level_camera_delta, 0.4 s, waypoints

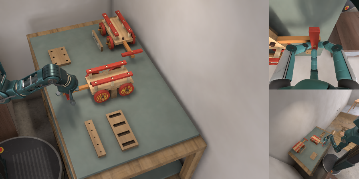R -251 1131 962, -21 84 50, -96 -27 5, 18, tips 0 -17 152, 17 10 152, -12 7 150. Base. Camera 2040, 5 76 65, 100 -7 0

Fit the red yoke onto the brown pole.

R501502501499500501504t500497500i502502500m498501500 B500500500
